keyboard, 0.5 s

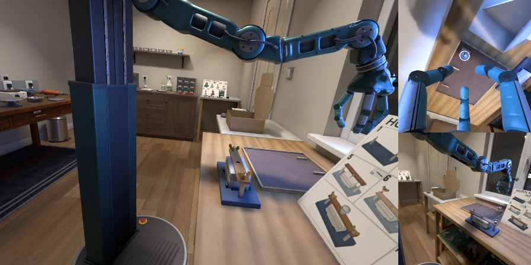R 460 95 523, 0 100 0, -100 0 5, 50, tips 0 -34 153, 29 16 153, -29 17 153. Base. Camera 309, 3 29 96, 100 -9 0

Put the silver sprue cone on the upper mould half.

> f50
